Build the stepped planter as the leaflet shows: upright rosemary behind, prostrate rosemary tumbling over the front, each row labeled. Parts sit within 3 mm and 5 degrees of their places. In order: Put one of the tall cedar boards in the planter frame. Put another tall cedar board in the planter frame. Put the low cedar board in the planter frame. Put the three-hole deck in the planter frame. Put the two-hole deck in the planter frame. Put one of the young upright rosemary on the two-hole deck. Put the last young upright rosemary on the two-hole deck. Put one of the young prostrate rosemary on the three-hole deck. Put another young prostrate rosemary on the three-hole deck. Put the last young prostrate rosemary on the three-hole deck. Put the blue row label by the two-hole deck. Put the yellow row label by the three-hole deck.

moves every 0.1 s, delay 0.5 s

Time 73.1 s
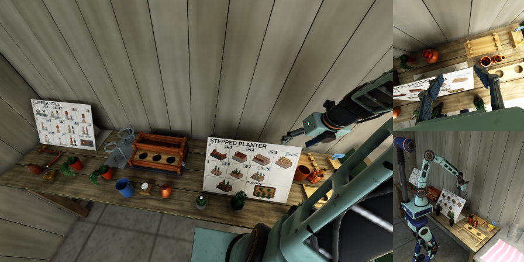C545 R609614346505594534599501484090e551504268

R547511477
R547512477
R546512477
R545511477
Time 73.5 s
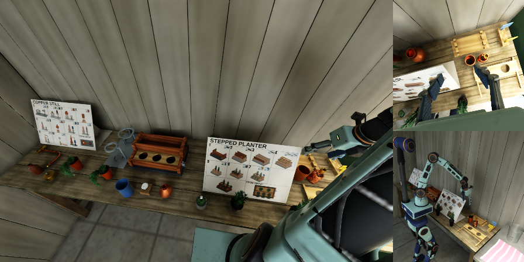C545 R629619336505594534599501485090e561507272

R544510478
R538515480
R531523484
R523533489
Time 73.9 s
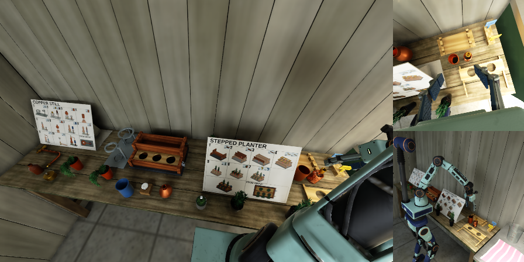C545 R650624326505594534599500485090e574512275

R517543493
R510550495
R506552497
R503552499
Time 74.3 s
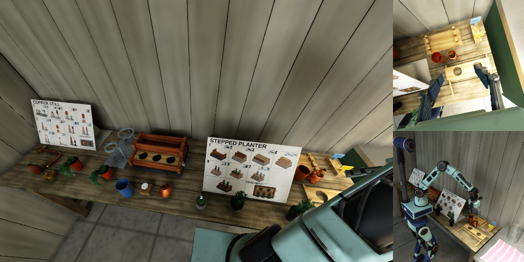C545 R668630317505594534599501485090e588521276

R501552499
R500544500
R500531500
R499519501
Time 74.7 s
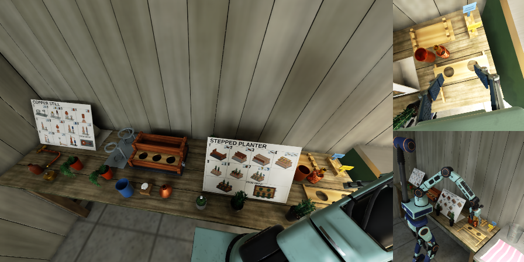C545 R675650314505594534599500485090e600531276

R499512500
R500506500
R500502500
hold
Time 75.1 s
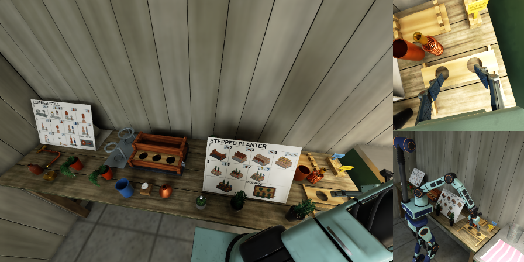C545 R675670313505594533599500484090e609542276

hold
R499508503500499500500
R499515506
R500517507500499500500
